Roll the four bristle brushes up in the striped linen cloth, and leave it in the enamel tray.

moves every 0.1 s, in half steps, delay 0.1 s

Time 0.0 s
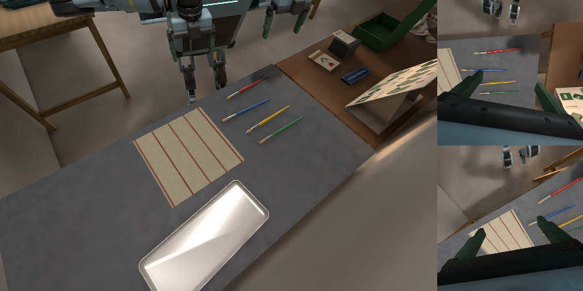C562 R487611388500600500594500533110e411568388 L561603412501600501595499533110e619562460

hold
B500499501
B501496502
B502492504
B503488506
B503485508
B504482509
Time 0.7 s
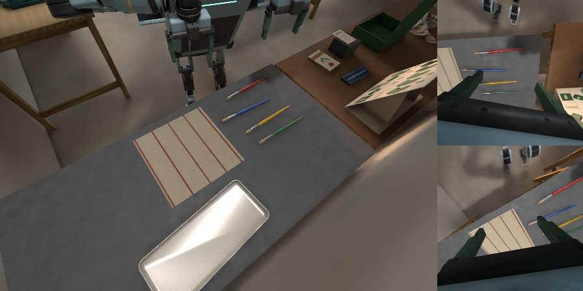C562 R486611386500600500594500534110e409568384 L559603411500600501594499534110e616563460

B505478511
B506474513
B507471514
B508469515
B508467517
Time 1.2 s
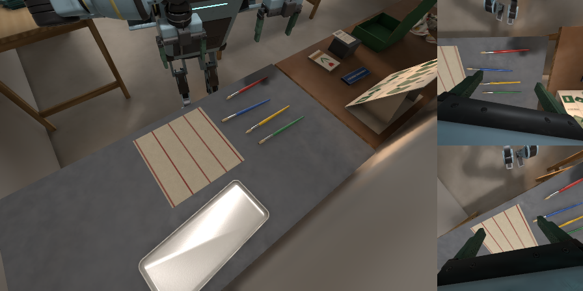C562 R479610378500600500592500538110e402568372 L552603407501600501592499538110e605562458

B508466518
B509464519
B509462519
B509461520
B509461520
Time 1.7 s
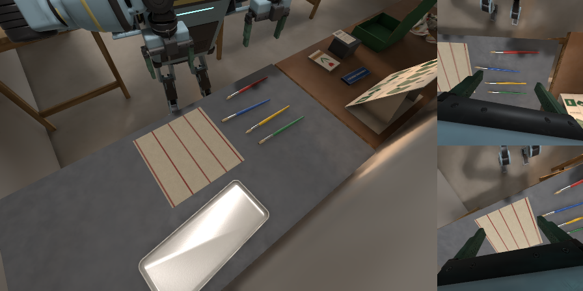C562 R471611367500600500589500545110e394568355 L541603400500600501590499544110e591563455

B510462520
B510462519
B509462519
B509463519
B508465518
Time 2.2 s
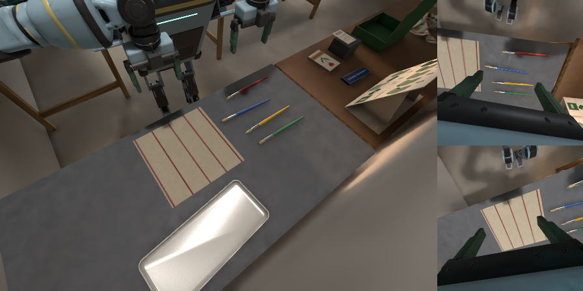C562 R463611354500600500586500551110e387568336 L530603392500600501586499551110e576563450

B508467517
B507468516
B507471515
B506474513
B506477512
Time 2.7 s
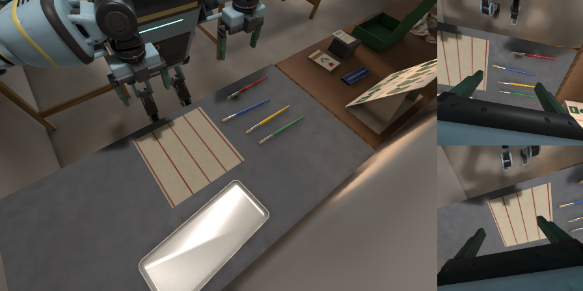C562 R456611343500600500583500556110e382568321 L522603385501600501583499556110e564562446

B505480510
B504484508
B503487506
B502491505
B501495503
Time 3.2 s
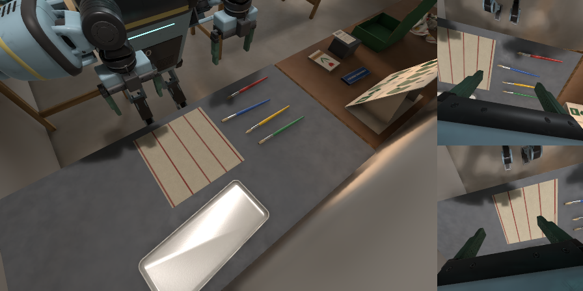C562 R453611336500600500581500559110e380568314 L517603381500600501581499559110e558562443

hold
hold
hold
hold
hold
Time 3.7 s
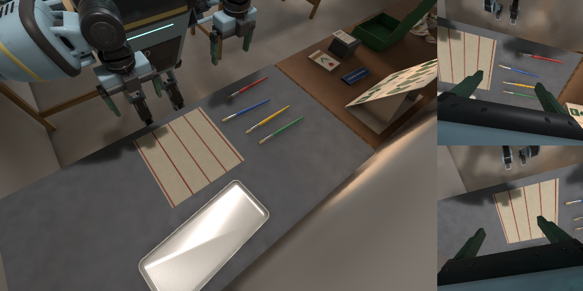C562 R453611336500600500581500559110e380568313 L517603381500600501581499559110e558562444

R497504488500500500460 L507512507500486500460
R493510473500500500460 L516526519500472500460
R485518452500500500460 L526544529500454500460
R479522436500500500460 L530556537500442500460
R476526427500500500460 L534562539500436500466e520524554
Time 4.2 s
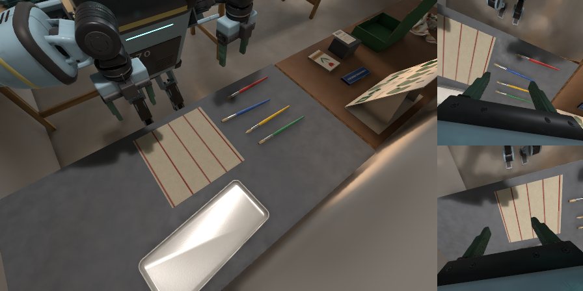C562 R451613329500600500580500559072e376573312 L521610385501600501563499577067e562567451

R477526425500500500471 L535562540500434500500e518524557
R476528424 L537560541500434500500e516528556
R476528424 L536560543499434502500e515532558
R477526425 L534560542499434502500
R476526424 L534562542500434500500
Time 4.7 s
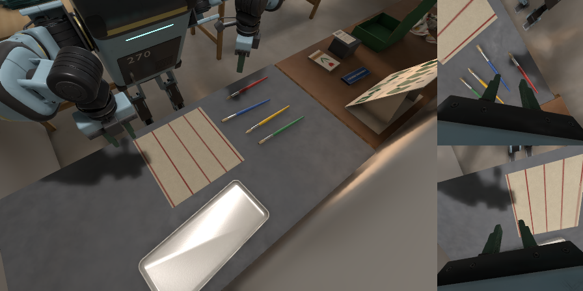C562 R445620308500600501580499559036e368580311 L530627396500600500507500600040e566574466

R476528424 L535564540500434500500
R476526424e491514499 L535562540500436500500
R477526425e493508500 L534562539500438500500
R477526425 L530564534500444500500
R476526427 L521572522500462500500
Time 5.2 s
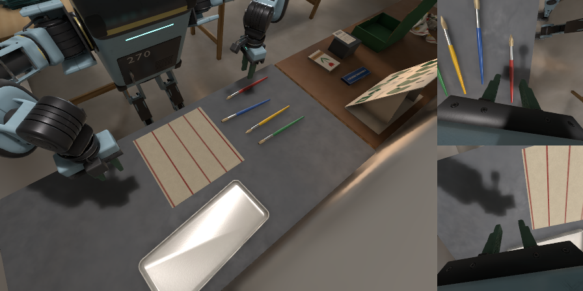C562 R439627288500600500580500559036e366584311 L539644407500600500450500587040e568585479

R478526430 L511578513500482500500
R484520444 L505566503500494500500e502518497
R488514465 L500546500e501504491
R494506484 L500522500e500502493
L499508502
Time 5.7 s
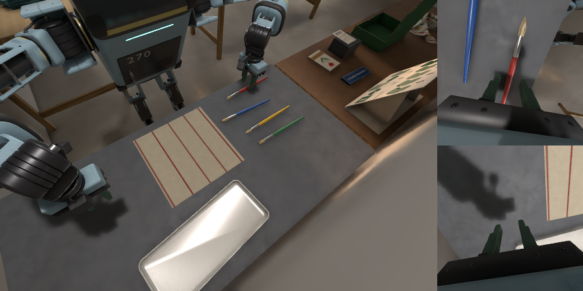C562 R435633273500600500580500559036e367587310 L541660409500600500439500579040e568590480

hold
hold
hold
hold
R500498500 L500502500
L502506501
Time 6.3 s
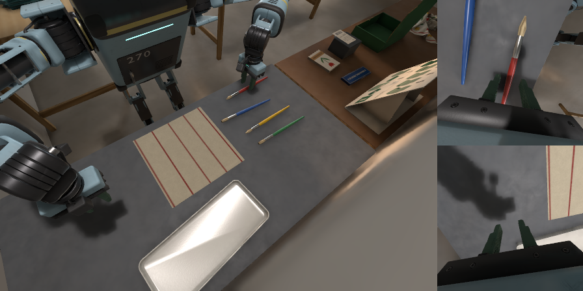C562 R435633273500600500580500559036e367587310 L541661409500600500439500579040e568590480

L502510504
L502510504
L502510504500502500500
L503512502
L502512501
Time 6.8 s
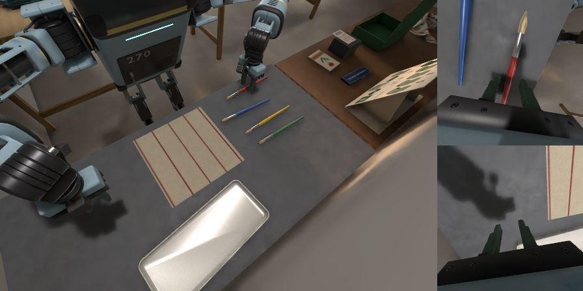C562 R435632273500600500580500559036e367587310 L542663410500600500440500580040e568591481

L500512500
L500512500
L502512501
L500510500
L500510500
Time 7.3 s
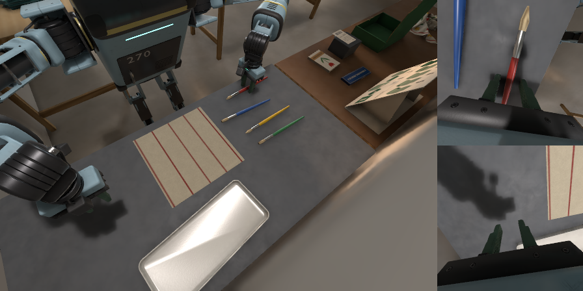C562 R435632273500600500580500559036e367587310 L542666410500600500440500580040e568592480

L500500500
hold
hold
hold
hold
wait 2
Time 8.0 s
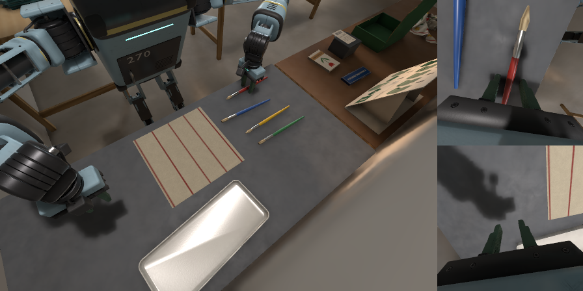C562 R435632273500600500580500559036e367587310 L542666410500600500440500580040e568593480

L499498502500500500470
hold
L500500500
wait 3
L500500500500500500496
hold
hold
L501484498
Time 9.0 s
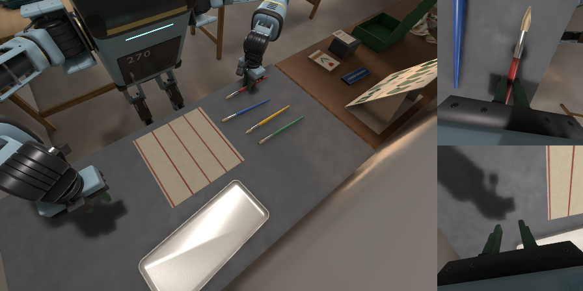C562 R435632273500600500580500559036e367587310 L542666410500600500440500580013e568593480

L496468495
L481458474
L465456453
L451460431501502498500e503456406
L445470419e496454389
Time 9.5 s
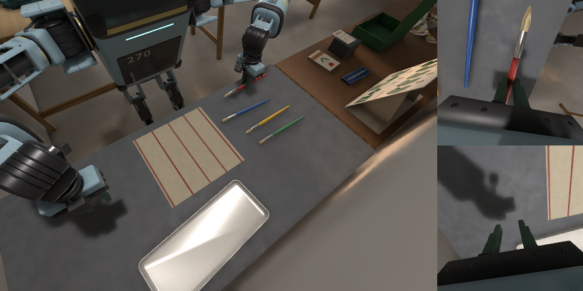C562 R435632273500600500580500559036e367587310 L537657404500600500440500580013e569586469

L441482411
L440492408
L440500408499502502500
L439502407e466488390
L440504408
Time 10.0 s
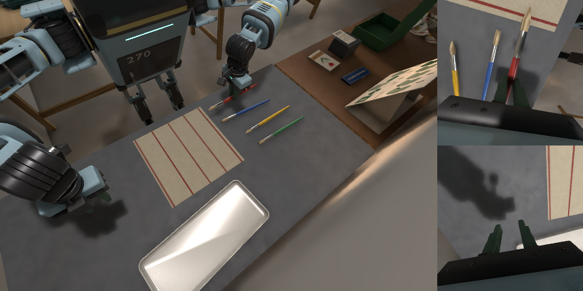C562 R435632273500600500580500559036e367587310 L522654379501600501441500581013e563580437

L440502408
L441504407
L441504407
L442502409e439504417
L442502409
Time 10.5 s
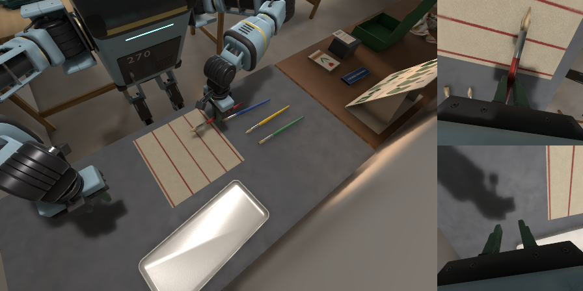C562 R435632273500600500580500559036e367587310 L506655354500600501441500581013e549581411

L443502408
L442506409
L443512415
L445522426
L454532447
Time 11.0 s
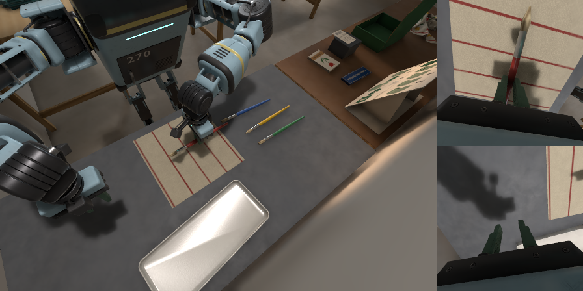C562 R435632273500600500580500559036e367587310 L490657331500600501441500581013e528588393

L466540468
L485538487
L498528496500500500510
L501516498500500500506
hold
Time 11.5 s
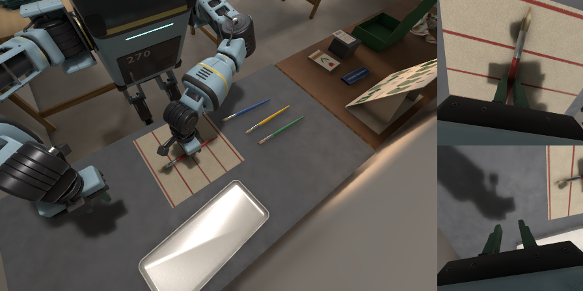C562 R435632273500600500580500559036e367587310 L484665325501600500441500581022e522593389

hold
L502500501
hold
hold
hold
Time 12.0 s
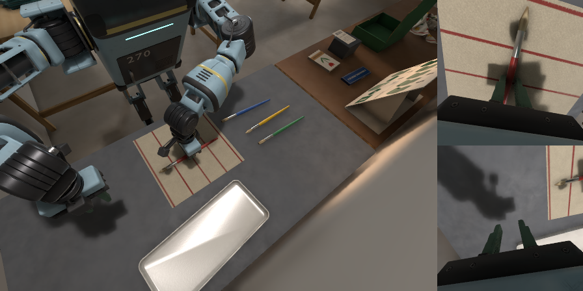C562 R435632273500600500580500559036e367587310 L484666325501600500441500581019e522593389

L500484500
L505468503500500500521
L519454518
L536450536500498503500e547458531
L553458553500500503500
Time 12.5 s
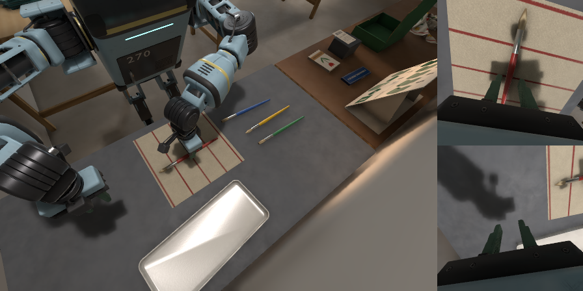C562 R435632273500600500580500559036e367587310 L487658327501600500441500581040e528587392

L566472567
L574486572500504500500
L577498575500504500500
L577502575500504500500
L577502575500506500500
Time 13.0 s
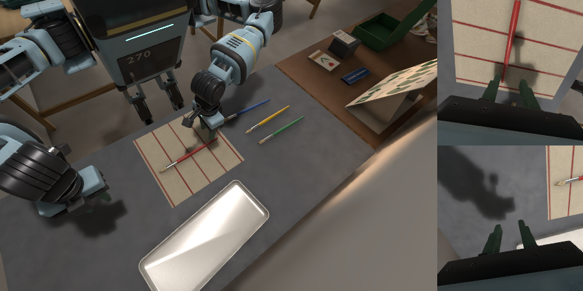C562 R435632273500600500580500559036e367587310 L505653345500600499443500582040e548582411

L576504576503506500500e559496582
L574504575503504500500e551496580
L575502573501504498500e547500585
L575504573500504500500e542502589
L570514570502504501500
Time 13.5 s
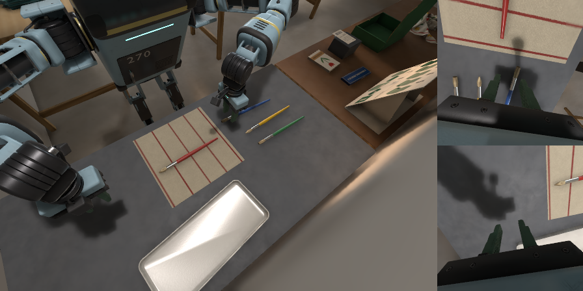C562 R435632273500600500580500559036e367587310 L525654366500600499447500585040e563582434

L563520563
L548520547
L531518532501500498500
L516512516
hold
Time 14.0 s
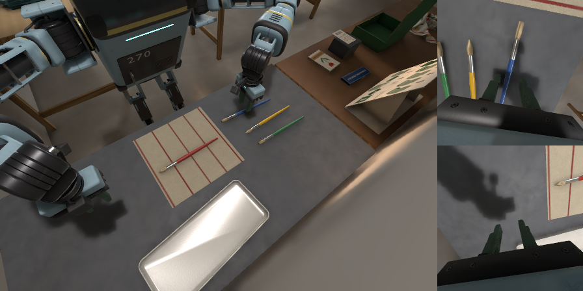C562 R435632273500600500580500559036e367587310 L538658379500600500448500585040e567586448

hold
hold
L503512500
L504526498
L504534498
L504532498
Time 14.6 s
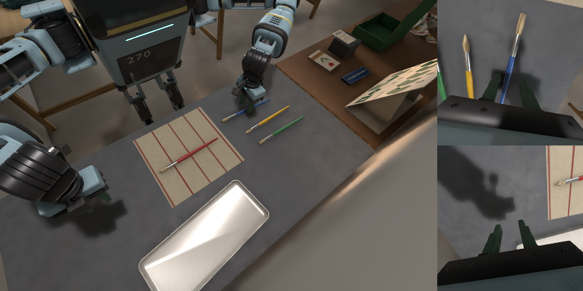C562 R435632273500600500580500559036e367587310 L538662379500600500448500585040e568588447

L503520500
hold
hold
L500500500500500500469
hold
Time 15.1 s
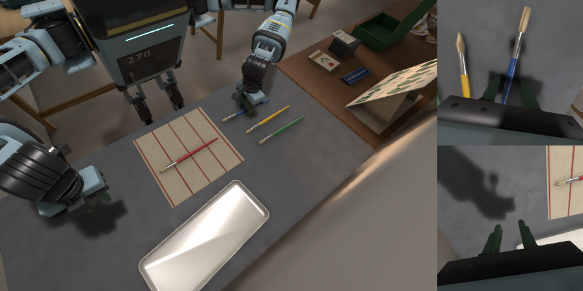C562 R435632273500600500580500559036e367587310 L539666379500600500448500585038e568589446

L500500500
hold
hold
hold
L500500500500500500497
L500500500500500500497
L500500500500500500505
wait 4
L498484499e499486502
L496468495500498500500e497478498
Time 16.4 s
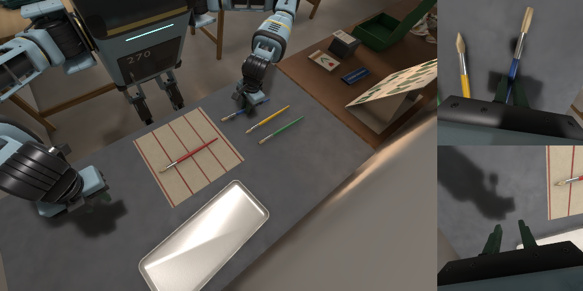C562 R435632273500600500580500559036e367587310 L539666379500600500448500585012e568588446

L481454479500496500500
L465452460500492500500
L448458438500490500500
L436470427500490500500
L432486420500494500500e457486408
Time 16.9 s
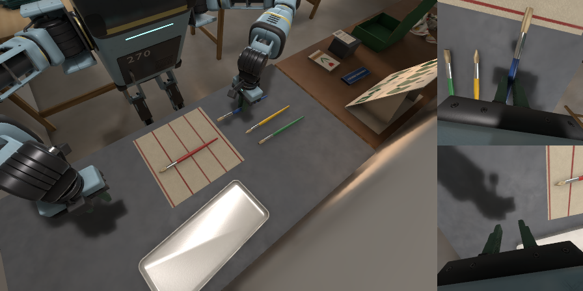C562 R435632273500600500580500559036e367587310 L530654368500600500443500582012e562583433

L432496417e452492409
L433502415e448504411
L433504415e441506414
L433504415
L433504415
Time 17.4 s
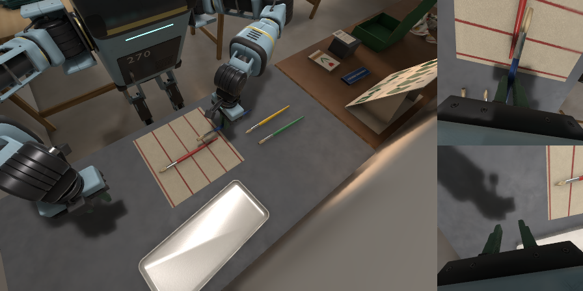C562 R435632273500600500580500559036e367587310 L512654346500600501441500581012e547583409

L433504415
L433506418
L436514425
L439522434
L452534451
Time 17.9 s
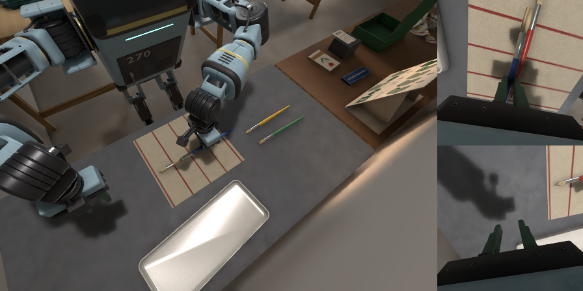C562 R435632273500600500580500559036e367587310 L493657323500600501441499581012e526590391

L468542470
L485538487
L495526497500498500510
L501514498500498500506
hold
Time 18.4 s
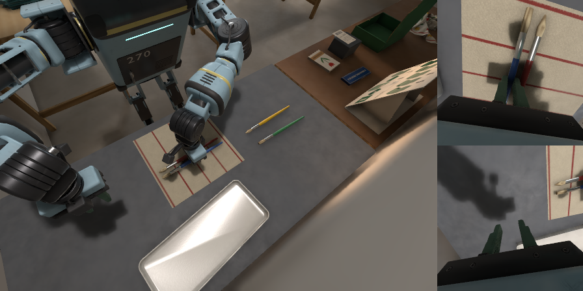C562 R435632273500600500580500559036e367587310 L488665319500600501440500580022e519595387

hold
hold
hold
hold
L502484501
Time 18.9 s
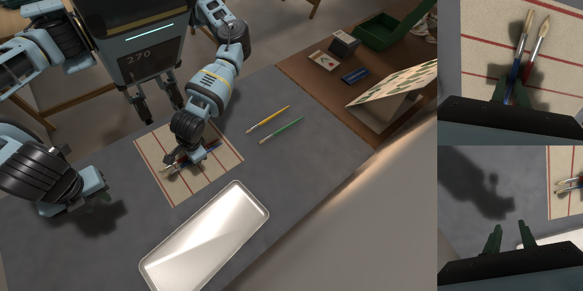C562 R435632273500600500580500559036e367587310 L488665318500600500441500580019e519595387

L505468503500500500540
L523456512500500500540
L546454525500500500540
L569460537500500500540e564466538
L583474545500500500540e573470550
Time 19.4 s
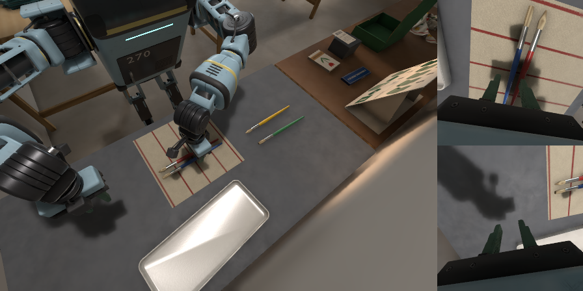C562 R435632273500600500580500559036e367587310 L495655322500600500441500580054e529588393

L591488548500502500540e573482552
L594498550502502501533e571492556
L596502551
L593500552
L593500552
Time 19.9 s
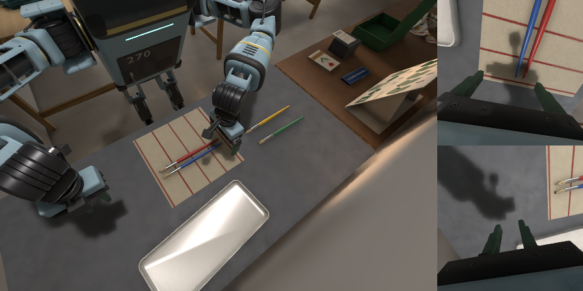C562 R435632273500600500580500559036e367587310 L520653336500600500441500581108e547586408

L594502550
L594502550
L594502550500502500500e541496563
L594502550e536500563
L593504549e531502559
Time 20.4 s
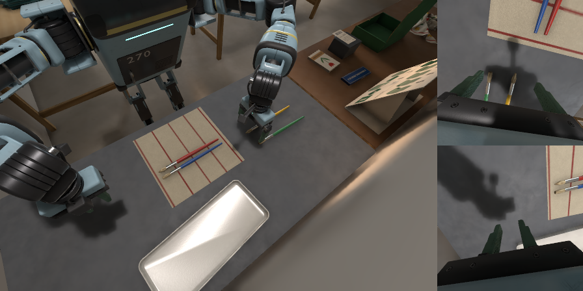C562 R435633273500600500580500559036e367587310 L545654349499600500442500581108e560586426

L588512546501500498500e526510550
L577520540
L558520532
L541518522
L519510511
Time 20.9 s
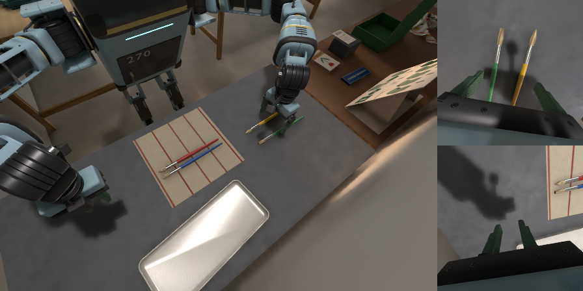C562 R435632273500600500580500559036e367587310 L565657360500600500442500582108e565589436

L505504503
L500500500
hold
L500502500
L502514501
L502528501
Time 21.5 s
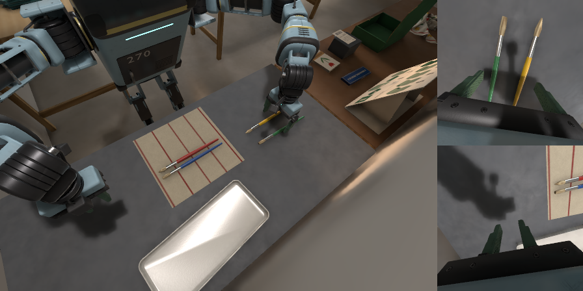C562 R435632273500600500580500559036e367587310 L566659361500600500442500582108e565590436

L504534501
L504532501
L502520501
hold
hold
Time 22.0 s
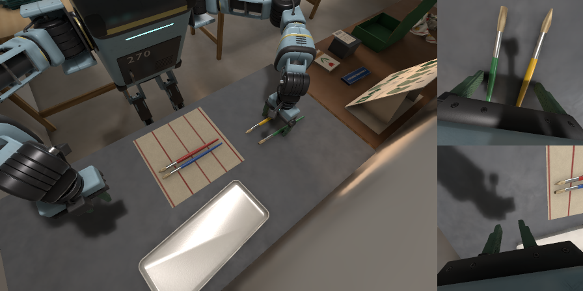C562 R435632273500600500580500559036e367587310 L567666361500600501442500582108e565593436

L500500500500502500460
L500500500500502500460
L500500500500500500460
L500500500500500500460
L500500500500500500460
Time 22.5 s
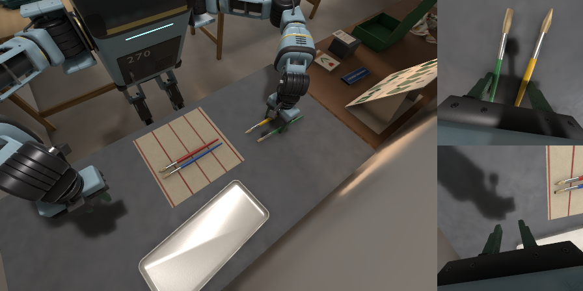C562 R435632273500600500580500559036e367587310 L567666361500600500443500582058e565593436

L500500500500500500463
hold
hold
hold
hold
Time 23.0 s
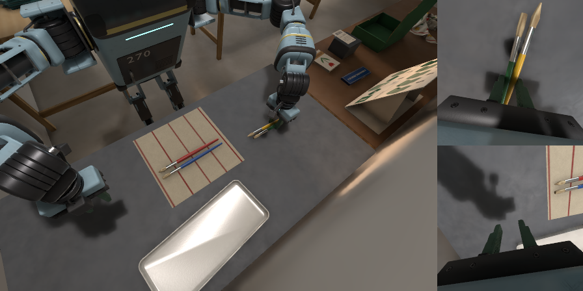C562 R435632273500600500580500559036e367587310 L567666361500600500443500582025e565593436

hold
L500500500500500500506
hold
hold
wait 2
L498484499
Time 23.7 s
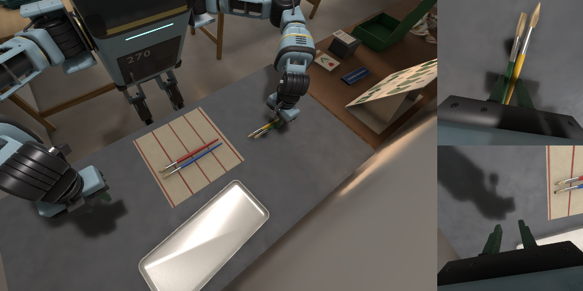C562 R435632273500600500580500559036e367587310 L567666361500600500443500582024e565593436

L493468495
L474454484500498500500
L452454471500498500500e485470472
L431458456500498500500
L416470445500496500500
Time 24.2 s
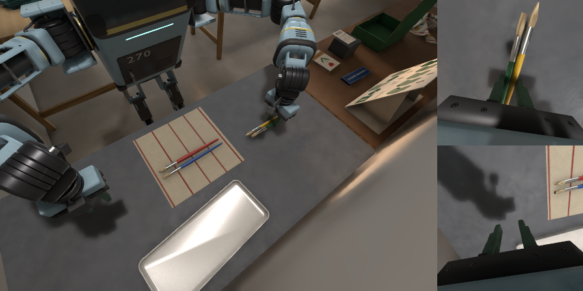C562 R435632273500600500580500559036e367587310 L560656357500600500442500581024e562587431

L410484440
L408496439
L408502439
L409504438e448500428
L409504438e442500429
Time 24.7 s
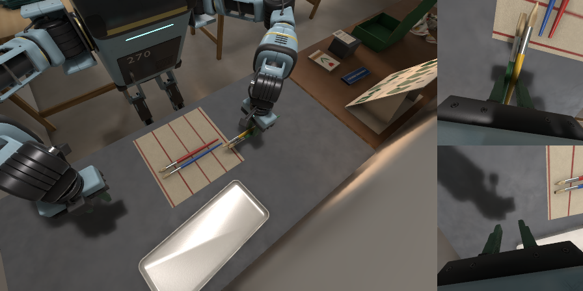C562 R435632273500600500580500559036e367587310 L536654341500600501441500580024e551587412

L408504439e439502434
L408506439
L408500436
L411504439
L413508440
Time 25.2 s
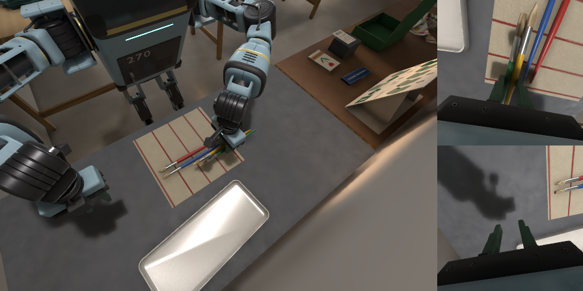C562 R435632273500600500580500559036e367587310 L511654324500600501441500580024e532589395

L421518446
L432528454
L453540469499500502500
L473542483
L484530501
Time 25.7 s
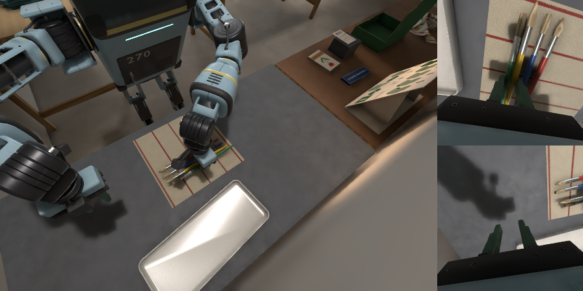C562 R435632273500600500580500559036e367587310 L494662312500600501441499580024e514597385

L488516513
L490506517
L492502514500500500510
L494500508500500500506
hold
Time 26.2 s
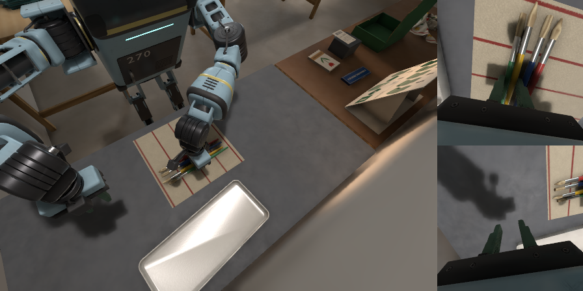C562 R435632273500600500580500559036e367587310 L491665315500600500441500580035e517597386

hold
hold
hold
hold
hold
